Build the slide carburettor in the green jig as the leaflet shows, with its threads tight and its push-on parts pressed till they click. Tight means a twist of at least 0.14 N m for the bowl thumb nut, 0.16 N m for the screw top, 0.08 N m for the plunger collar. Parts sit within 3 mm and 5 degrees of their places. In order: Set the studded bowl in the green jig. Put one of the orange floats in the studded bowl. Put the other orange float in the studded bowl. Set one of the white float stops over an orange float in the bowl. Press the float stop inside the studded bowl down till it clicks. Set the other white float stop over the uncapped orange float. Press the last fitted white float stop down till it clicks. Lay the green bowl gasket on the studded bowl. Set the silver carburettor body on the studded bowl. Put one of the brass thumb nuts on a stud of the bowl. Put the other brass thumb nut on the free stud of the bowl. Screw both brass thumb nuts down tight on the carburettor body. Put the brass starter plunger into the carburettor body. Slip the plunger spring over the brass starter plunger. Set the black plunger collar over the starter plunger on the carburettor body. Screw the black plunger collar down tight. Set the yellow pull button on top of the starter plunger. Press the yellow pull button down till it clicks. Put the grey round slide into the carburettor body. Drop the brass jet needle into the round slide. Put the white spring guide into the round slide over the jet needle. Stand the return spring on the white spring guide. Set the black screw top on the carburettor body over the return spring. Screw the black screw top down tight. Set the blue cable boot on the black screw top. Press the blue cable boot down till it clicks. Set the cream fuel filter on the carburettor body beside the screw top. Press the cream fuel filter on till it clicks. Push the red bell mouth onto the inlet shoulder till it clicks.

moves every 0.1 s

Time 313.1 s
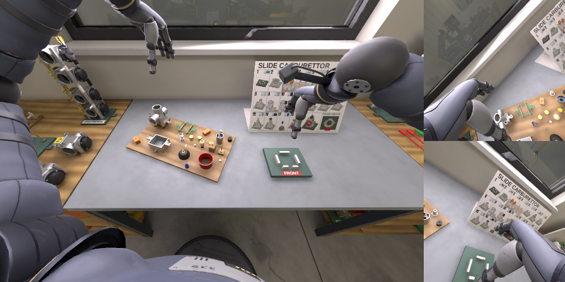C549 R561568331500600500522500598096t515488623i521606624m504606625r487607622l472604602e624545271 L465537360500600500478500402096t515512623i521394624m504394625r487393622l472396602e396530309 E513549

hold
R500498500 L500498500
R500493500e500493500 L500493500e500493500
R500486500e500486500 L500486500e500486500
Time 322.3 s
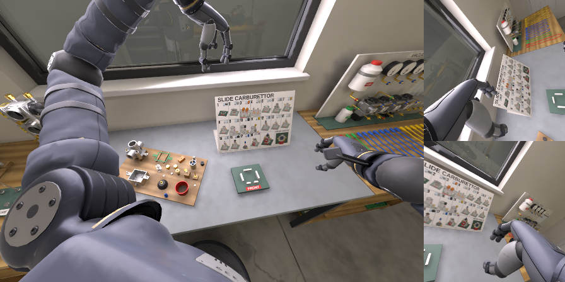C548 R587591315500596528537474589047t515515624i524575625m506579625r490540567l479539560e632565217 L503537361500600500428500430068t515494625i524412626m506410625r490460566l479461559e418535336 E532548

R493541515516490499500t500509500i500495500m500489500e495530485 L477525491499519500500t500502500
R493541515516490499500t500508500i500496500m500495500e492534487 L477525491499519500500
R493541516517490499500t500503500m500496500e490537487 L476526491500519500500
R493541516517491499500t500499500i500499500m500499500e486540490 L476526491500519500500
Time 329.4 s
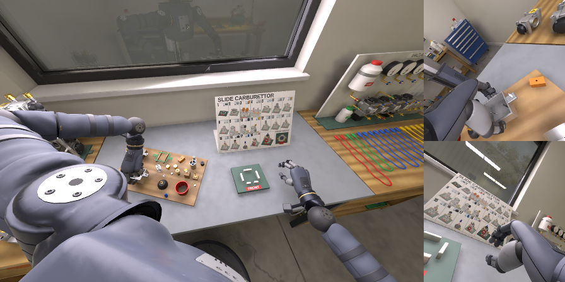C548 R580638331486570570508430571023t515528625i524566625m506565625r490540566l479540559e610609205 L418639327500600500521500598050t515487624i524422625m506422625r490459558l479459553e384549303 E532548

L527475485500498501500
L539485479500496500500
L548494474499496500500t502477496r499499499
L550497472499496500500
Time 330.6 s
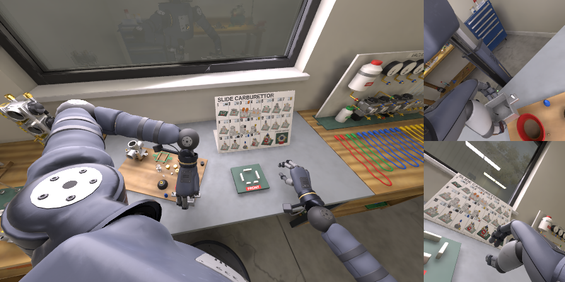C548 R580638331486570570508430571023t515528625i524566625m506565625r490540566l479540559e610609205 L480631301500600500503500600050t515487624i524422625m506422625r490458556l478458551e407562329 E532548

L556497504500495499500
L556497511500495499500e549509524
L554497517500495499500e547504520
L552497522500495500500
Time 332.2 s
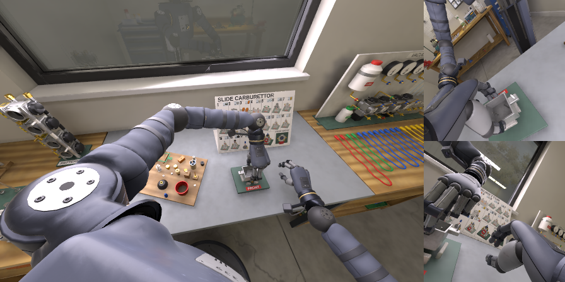C548 R580638331486570570508430571023t515528625i524566625m506565625r490540566l479540559e610609205 L545638330500600500483500599050t515487624i524422625m506422625r490458556l478458551e469573342 E532548

hold
hold
L501501499
L503502498499500500500
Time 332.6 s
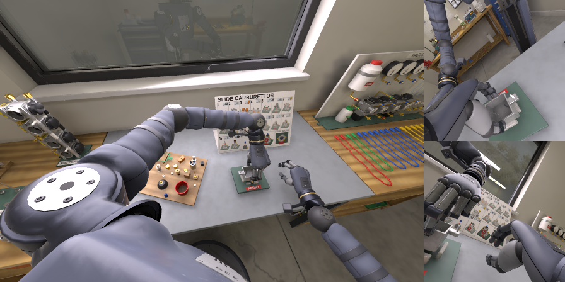C548 R580638331486570570508430571023t515528625i524566625m506565625r490540566l479540559e610609205 L545638330501600500483500599050t515487624i524422625m506422625r490458556l478458551e469574342 E532548

L503504498498500500500
L502506499
L500508500
L499509500
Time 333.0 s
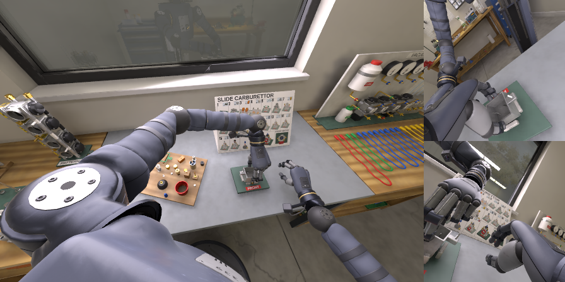C548 R580638331486570570508430571023t515528625i524566625m506565625r490540566l479540559e609609205 L546640330501600498483502599050t514488624i524422625m506422625r490458556l478458551e471575342 E532548

L498510500
L497511499
L497510500
Lt504477497i499511499r500499500e501500500
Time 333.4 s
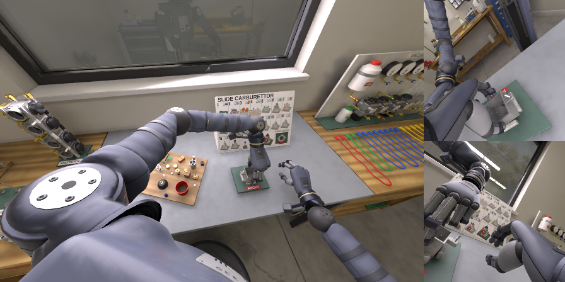C548 R580638331486570570508430571023t515528625i524566625m506565625r490540566l479540559e610609206 L547642330501600499483502599050t514488624i523423625m506423625r490458556l478458551e471576342 E532548

hold
hold
L498507500t503482498i500508499m500508499
Lt501494500i500503500m500503500
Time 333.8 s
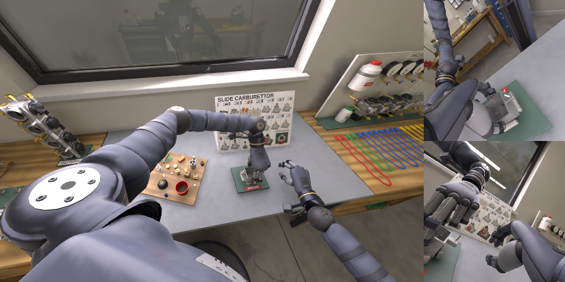C548 R580638331486570570508430571023t515528625i524566625m506565625r490540566l479540559e610609206 L547642330501600499484502599051t514488624i524423625m506422625r490457556l478458551e472575342 E532548

Lt500501500i500499500m500499500
Lt500502500i500498500m500498500
Lt500503500i500497500m500497500
Lt500504500i500496500m500496500
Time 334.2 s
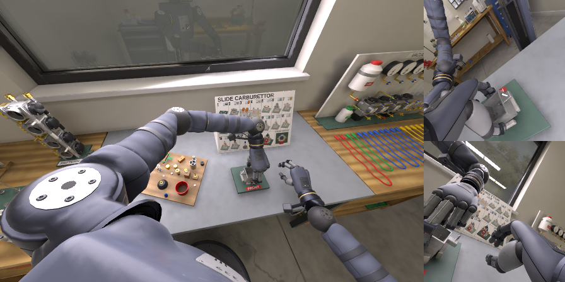C548 R580638331486570570508430571023t515528625i524566625m506565625r490540566l479540559e610609205 L546644330501600498483502599056t514491624i524420625m506420625r490457556l478458551e471576341 E532548

Lt501505500i500493500m500493500r500502503l500502504
Lt501502500r500503504l500501503
Li500496500r500502506l501502506
Ll501501504
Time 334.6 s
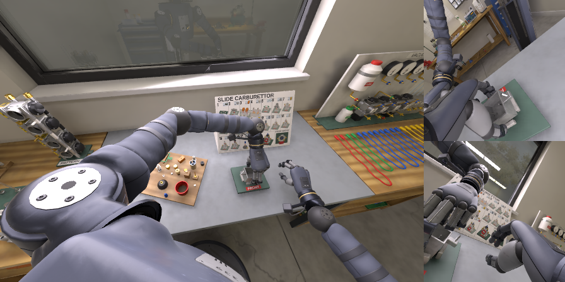C548 R580638331486570570508430571023t515528625i524566625m506565625r490540566l479540559e610609205 L546644330501600498483502599066t515494624i524413625m506413625r490460560l478460555e471576341 E532548

R500500500 Ll500500503
Lr500500502l500500502
L500499500r500500502
L500496500r500500502
L500491500r500500502l501500501
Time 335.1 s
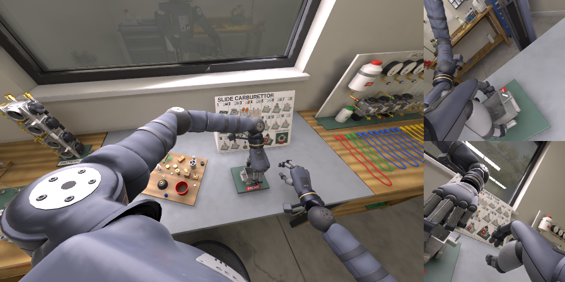C548 R580638331486570570508430571023t515528625i524566625m506565625r490540566l479540559e610609205 L546643330500600498484502599066t515494624i524413625m506413625r490460564l478461559e471576341 E532548

L499486500
L500485500
L500490500
hold
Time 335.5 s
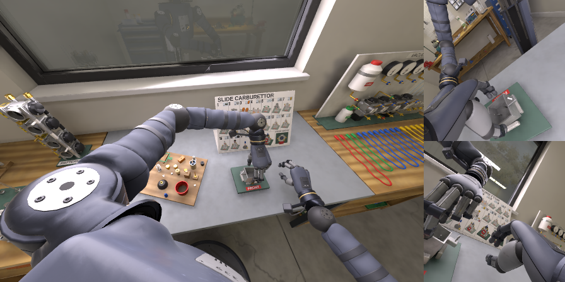C548 R580638331486570570508430571023t515528625i524566625m506565625r490540566l479540559e610609205 L546638330501600499484502599066t515494624i524413625m506413625r490460566l479461559e471573342 E532548

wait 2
Li499499500
Lt500504501i498494501m499511498
Lt500511500i495488500m499533480
Lt500516499i493485498m499540462
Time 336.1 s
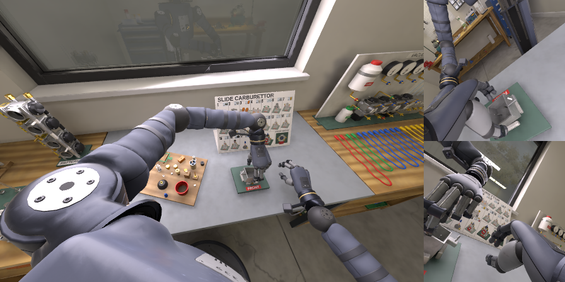C548 R580638331486570570508430571023t515528625i524566625m506565625r490540566l479540559e610609205 L546638330501600498483502599066t515498625i522406626m506427620r490460566l479461559e470573342 E532548

Lt501514498i494488497m500529458
Lt500508498i498493498
Lt500503499i498497499m501503489
Li499499500m501501494
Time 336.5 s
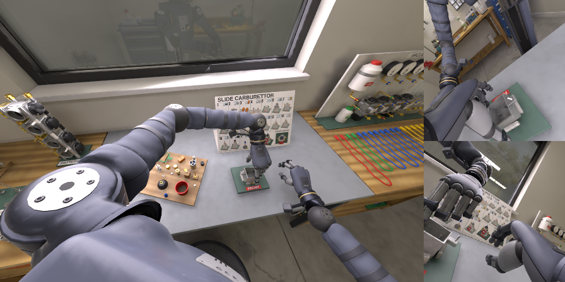C548 R580638331486570570508430571023t515528625i524566625m506565625r490540566l479540559e610609205 L546638330501600498483502599071t515511623i516395624m506456580r490460566l479461559e470573342 E532548

Lm501500495
hold
hold
hold
hold
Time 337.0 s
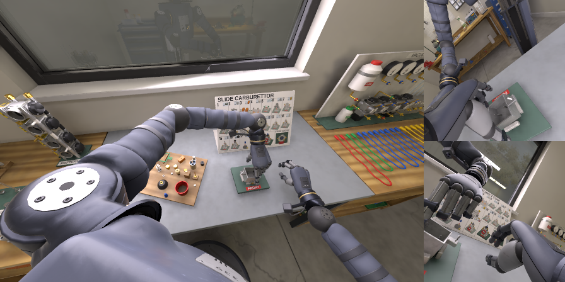C548 R580638331486570570508430571023t515528625i524566625m506565625r490540566l479540559e610609205 L546638330501600498483502599072t515512623i515394624m507456574r490460566l479461559e470573342 E532548

L499491500t500496501i500505501
L498482501t500484502i500516502
L491477503500498500500t500483501i500517501
L485479504500495500500t500486500i500514500
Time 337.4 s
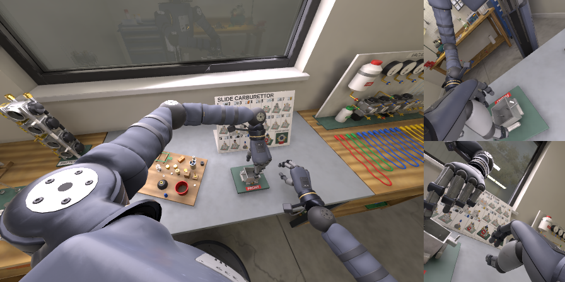C548 R580638331486570570508430571023t515528625i524566625m506565625r490540566l479540559e609609205 L543631330501600499481502598049t515497624i515410625m507456574r490460566l479461559e468571343 E532548

L483488505500489500500t500489500i500512500e473491505
L485496504500484500500t500497500i500503500e470495503
L482501505500481500500t501481499i501516499m500500499r500500499l500500499e465499501
L478503506500481500500t500496500i500503500m499500500r500500501l500500501e461499499
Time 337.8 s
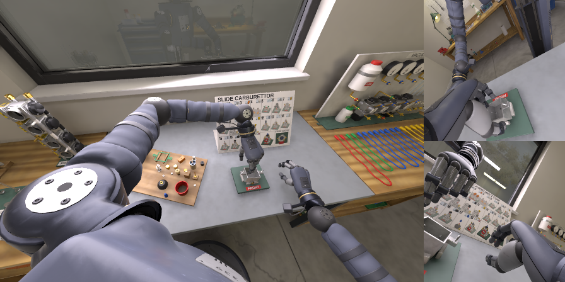C548 R580638331486570570508430571023t515528625i524566625m506565625r490540566l479540559e609609205 L537629332501600499462501593036t515489624i515419625m507456574r490460566l479461559e455569345 E532548

L475504508500481500500t500497500i500504500e461496498
L474504507499480500500t500491499i500511499r500499500l501500500e461496496
L474503507499480500500t502471493i503530492m500500497r500500497l500500497e460499493
L474503507500481500500t500495500i500504500m501500500r500500499l500500499e461499491
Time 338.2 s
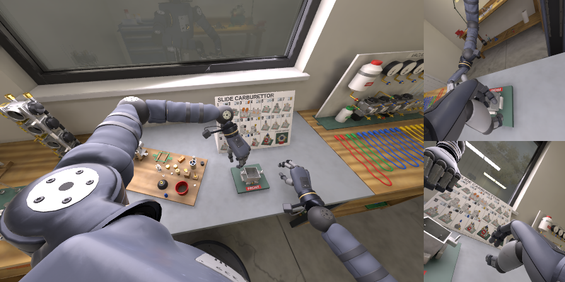C548 R580638331486570570508430571023t515528625i524566625m506565625r490540566l479540559e610609205 L525630336501600499435502576003t516467621i517442622m506456572r490460565l479461558e438567343 E532548

L475504507500481500500t500510502i499487502m500500501r500500501l500500501e463496490
L475504507500481500500t499518503m500500502e465494489
L474503507500481501500e467493488
L474503508500481501500
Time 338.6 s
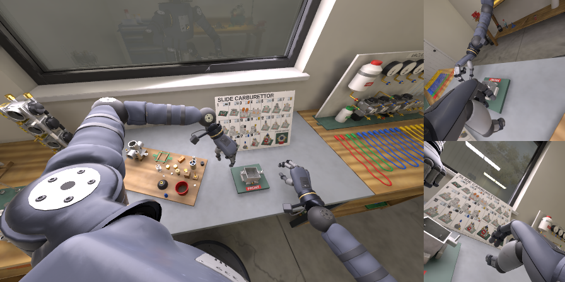C548 R580638331486570570508430571023t515528625i524566625m506565625r490540566l479540559e610609205 L514632339501600499416501554028t515483624i515423626m506456574r490460566l479461560e423565338 E532548

L475504508500481500500
L475504507500481500500
L474503507500481500500
L474503507500481500500
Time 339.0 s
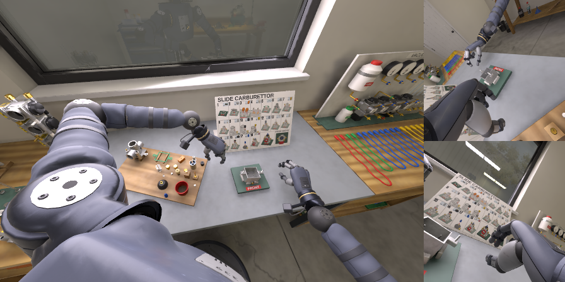C548 R580638331486570570508430571023t515528625i524566625m506565625r490540566l479540559e609609205 L503633342501600499404501528029t515484624i515423626m506456574r490460566l479461560e410563331 E532548

L475503507500481500500
L475504507500481501500
L475504507500481501500
L475503507500481500500
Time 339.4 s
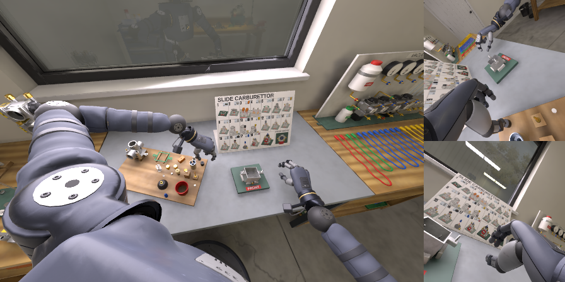C548 R580638331486570570508430571023t515528625i524566625m506565625r490540566l479540559e609609205 L493635345501600499400501500029t515484624i515423626m506456574r490460566l479461560e400559324 E532548

L475503507500481500500
L474504508500481500500
L475504508500481500500
L475503507500480501500
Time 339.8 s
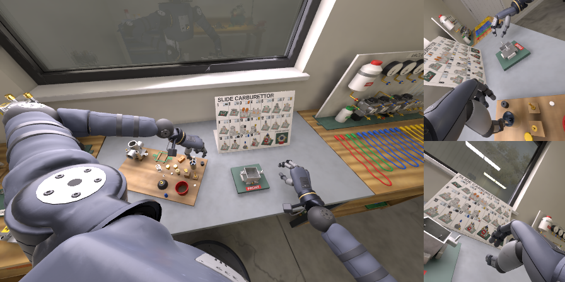C548 R580638331486570570508430571023t515528625i524566625m506565625r490540566l479540559e610609205 L482637348501600499404501472029t515484624i515423626m506456574r490460566l479461560e392556316 E532548

L475503507500480501500
L475503507500481500500
L474504507500481500500
L475504507500481501500
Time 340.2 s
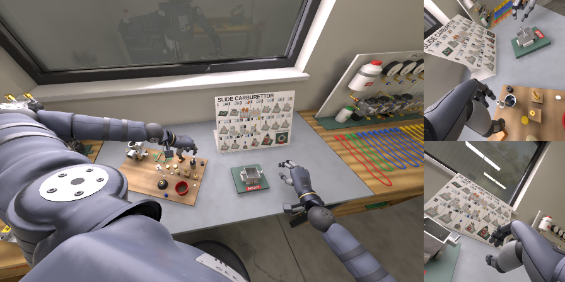C548 R580638331486570570508430571023t515528625i524566625m506565625r490540566l479540559e610609205 L472638351501600500414500449029t515484624i515423626m506456574r490460566l479461560e387552310 E532548

L475503507500481501500
L477503507500481500500
L482504505500484500500
L488505504500488500500
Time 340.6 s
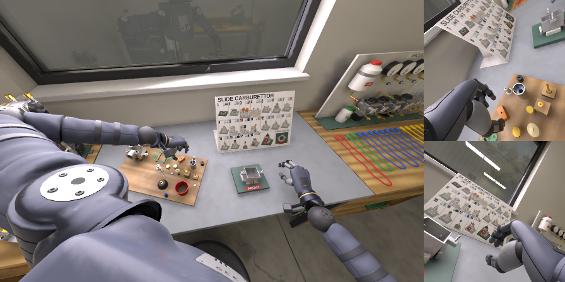C548 R580638331486570570508430571023t515528625i524566625m506565625r490540566l479540559e610609205 L463639354500600500430500429029t515484624i515423626m506456574r490460566l479461560e385549305 E532548

L492508503500493500500
L494512502
L497509501
hold
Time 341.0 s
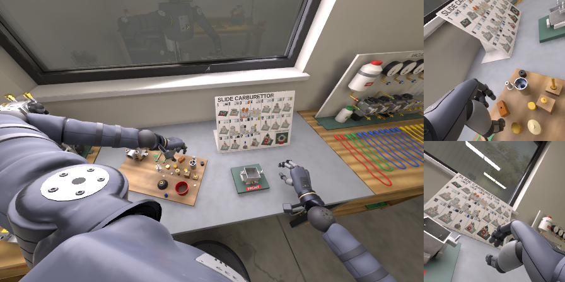C548 R580638331486570570508430571023t515528625i524566625m506565625r490540566l479540559e610609205 L460643355500600500435500424029t515484624i515423626m506456574r490460566l479461560e385550306 E532548

hold
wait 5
Li500499500m500500501
L501500500t500507501i501491501m500499511
Lt500517501i504482501m499489532
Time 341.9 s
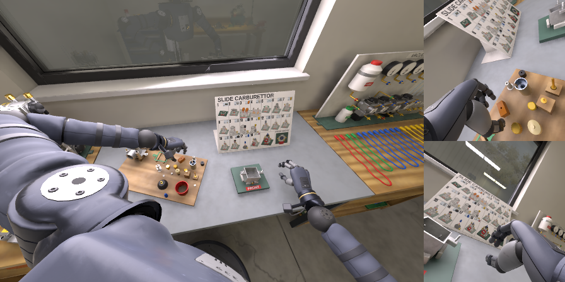C548 R580638331486570570508430571023t515528625i524566625m506565625r490540566l479540559e610609205 L460643355500600500435500424031t515485624i515421626m506457577r490460566l479461560e385550306 E532548

Lt500524500i506478500m499461547
Lt500522498i506480498m500441538
Li505489498m501453518
Lm501471502
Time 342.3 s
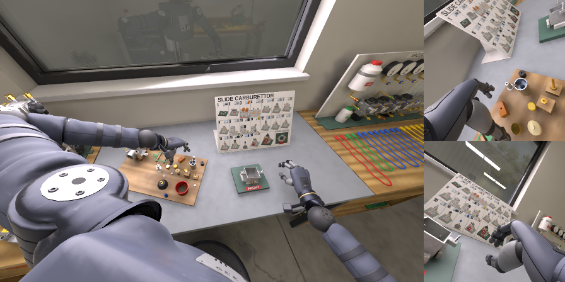C548 R580638331486570570508430571023t515528625i524566625m506565625r490540566l479540559e610609205 L460643355500600500435500424095t515510624i522396625m505404626r490460566l479461560e385550306 E532548

hold
hold
L500491500t500492501i500510501m500511500
L502482499t500489501i500514501m500513500
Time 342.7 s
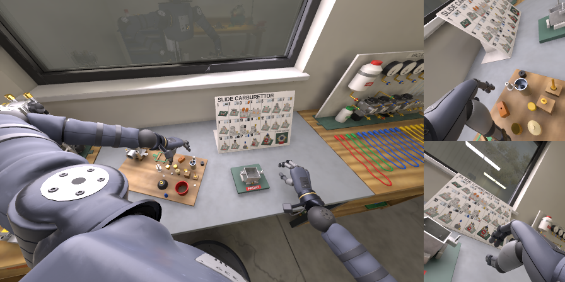C548 R580638331486570570508430571023t515528625i524566625m506565625r490540566l479540559e610609205 L460643355500600500435500424096t515512623i524395625m506394625r490460566l479461560e385550305 E532548

L508476497500502501500t500486501i500512500m500513500
L515476495500504501500t500491501i500502500m500502500r500500499l500500499
L516484496499510500500t501472499i499511500m500512499r500500497l500500498
L514493497498515500500t500492500i500504500m500504500r500500499l501500500
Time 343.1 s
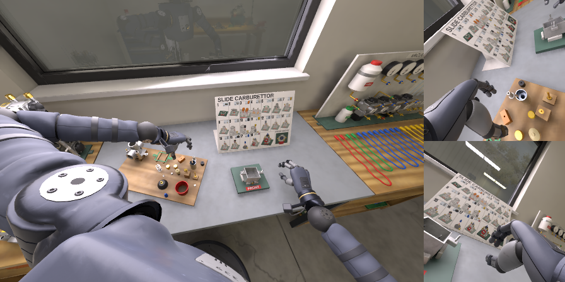C548 R580638331486570570508430571023t515528625i524566625m506565625r490540566l479540559e609609205 L465633353500600499429499429069t515493625i523409626m506409625r490460565l478461559e384548305 E532548

L516497497498518500500t501479498i500513500m500512499r500500498l501500499
L521498495498519501500t500513500i501495500m500496501r500500502l500500501
L525498493498519501500
L526498493497519501500
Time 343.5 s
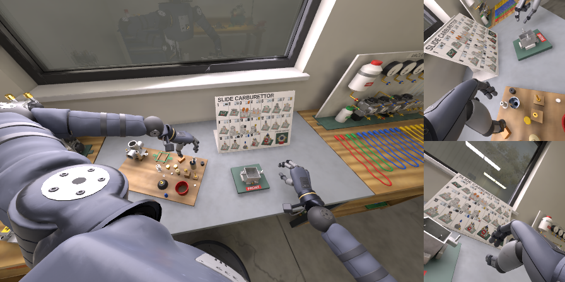C548 R580638331486570570508430571023t515528625i524566625m506565625r490540566l479540559e610609205 L474632351498600496413496451063t515490625i524413626m506412625r490460566l478461559e387551310 E532548

L526498494497519501500
L526498494498519500500
L526497493498519500500e516509520
L525498493498519501500e519508521
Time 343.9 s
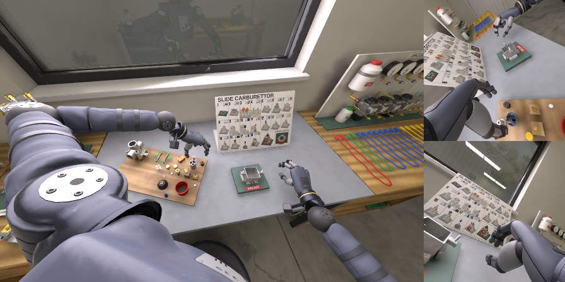C548 R580638331486570570508430571023t515528625i524566625m506565625r490540566l479540559e610609205 L485631348496600493403494477071t515496625i524410626m506410626r490460566l478461559e394556318 E532548

L526498493498519501500e521506522
L526498493498518500500e523507521
L525497493498518500500e523510519
L525498492497519501500e526510520
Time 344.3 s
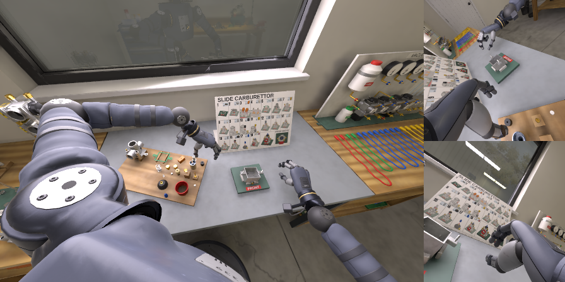C548 R580638331486570570508430571023t515528625i524566625m506565625r490540566l479540559e609609205 L495630345493599492400493505071t515496625i524410626m506410626r490460566l478461559e403559327 E532548

L525498492497519501500
L526497494498518500500
L526498493498518500500
L526498493498519501500
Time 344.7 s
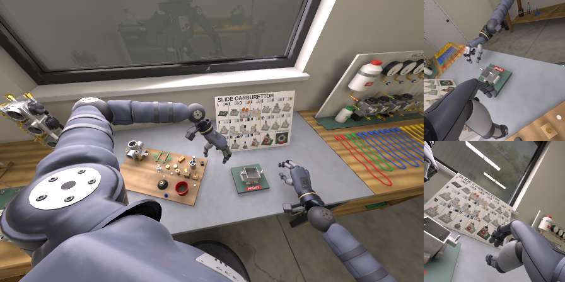C548 R580638331486570570508430571023t515528625i524566625m506565625r490540566l479540559e609609205 L506629342490599491406493532071t515496625i524410626m506410626r490460566l478461559e415563335 E532548

L526498493498519501500
L526497493498518500500
L526497493498518500500
L526498493498519501500e539503512
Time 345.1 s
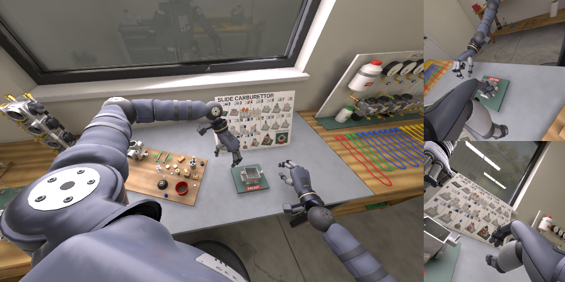C548 R580638331486570570508430571023t515528625i524566625m506565625r490540566l479540559e609609205 L517628339487599491418494557071t515496625i524410626m506410626r490460566l478461559e431567341 E532548

L526498493498519501500e540502510
L525498493498518501500e541502508
L525498493498518501500
L525498493498519501500
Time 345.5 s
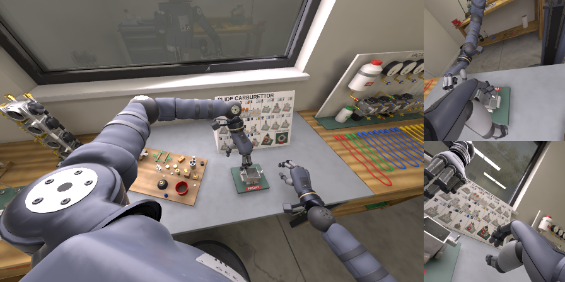C548 R580638331486570570508430571023t515528625i524566625m506565625r490540566l479540559e610609205 L528627336483598492437495577071t515496625i524410626m506410626r490460566l478461559e448567345 E532548

L526497492498519500500
L526498492498518500500
L524498493498518501500
L521499494498519501500
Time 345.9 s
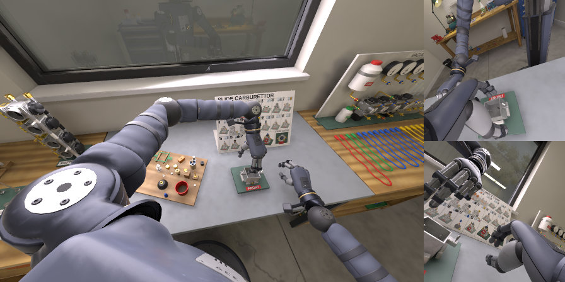C548 R580638331486570570508430571023t515528625i524566625m506565625r490540566l479540559e610609205 L539626333480598494460497592071t515496625i524410626m506410626r490460566l478461559e466569344 E532548

L516500495498519501500
L513504496498517500500
L514513496499510500500
L515521496e524507491
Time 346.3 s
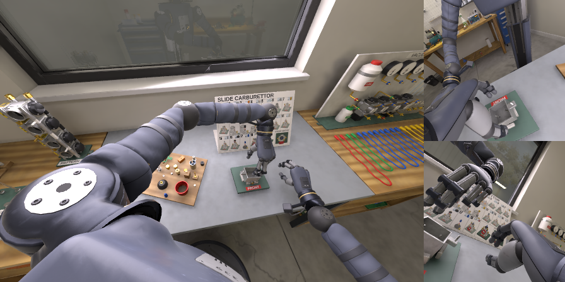C548 R580638331486570570508430571023t515528625i524566625m506565625r490540566l479540559e610609205 L545629332478598496483500598071t515496625i524410626m506410626r490460566l478461559e480571341 E532548

L511522497500501500500e516508492
L504517499e508506496
L500510499
hold
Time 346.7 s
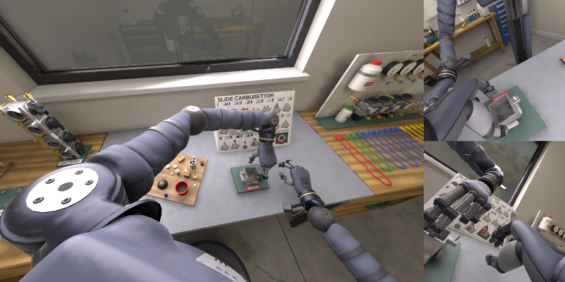C548 R580638331486570570508430571023t515528625i524566625m506565625r490540566l479540559e609609205 L548636331478598496483500599071t515496625i524410626m506410626r490460566l478461559e485573338 E532548

hold
hold
L498507500
L497514500
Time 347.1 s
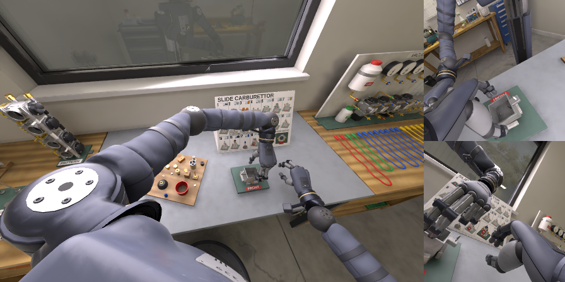C548 R580638331486570570508430571023t515528625i524566625m506565625r490540566l479540559e609609205 L548637331478598496483500599071t515496625i524410626m506410626r490460566l478461559e484574338 E532548

L496516499
L497513499
L498508499
hold
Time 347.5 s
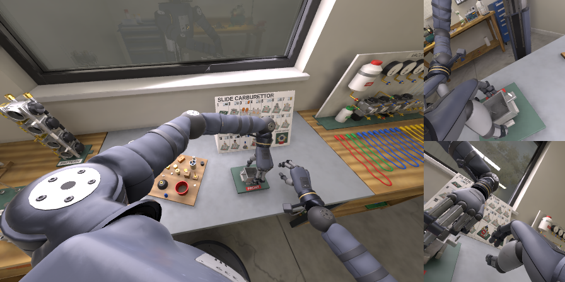C548 R580638331486570570508430571023t515528625i524566625m506565625r490540566l479540559e610609205 L546643330478598496483500599071t515496625i524410626m506410626r490460566l478461559e484577337 E532548

hold
Lt500497500i500503500m500504500
Lt500496500m500505500
Li500504500
Lt500497500i500504500m500505500
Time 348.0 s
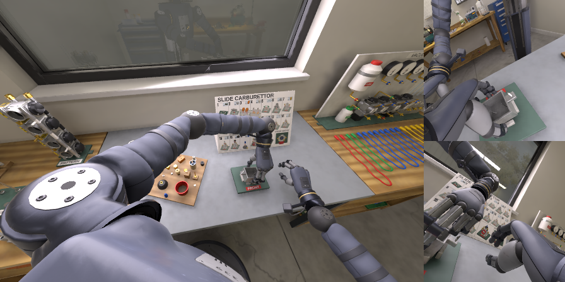C548 R580638331486570570508430571023t515528625i524566625m506565625r490540566l479540559e610609205 L547643330478598496483500599064t515493625i524413626m506415626r490460566l478461559e484577337 E532548

Lt500497500i500504500m500505500
Lt500497500i500504500m500505500
Lt500497500i500504500m500505500
Lt500496500i500505500m500505500
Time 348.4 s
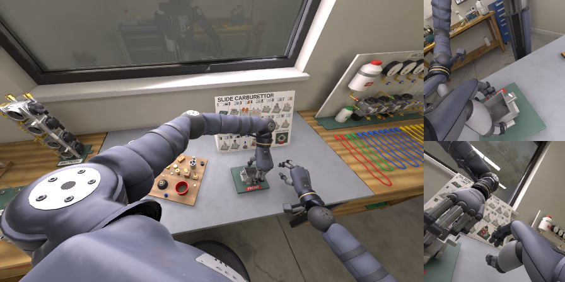C548 R580638331486570570508430571023t515528625i524566625m506565625r490540566l479540559e610609205 L547643330478598496483500599056t515490625i524418626m506420626r490460566l478461559e484576337 E532548

Li500505500m501501500
Lt500501500i500505500
Lt500496500i500502500m500503499
Lt500487499i499506499m500508498r500500497l501500498
Lt501479497i499509498m499511497
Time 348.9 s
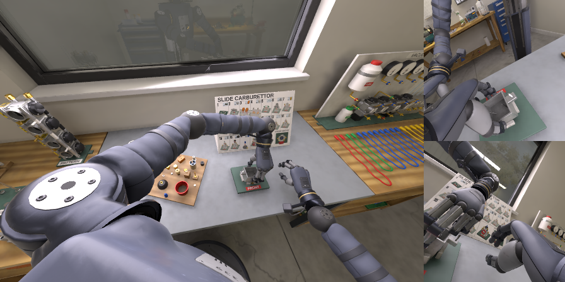C548 R580638331486570570508430571023t515528625i524566625m506565625r490540566l479540559e610609205 L547643330478598496483500599052t515488625i524421626m506421625r490460566l478461559e484577337 E532548

Lt501478496i499510498m500512497r500500497l501500497
Lt501477496i499512498m500513497r500500497
Lr500500497l501500498
Lr500500497l500500498
Lm499513497r500500497l500500498
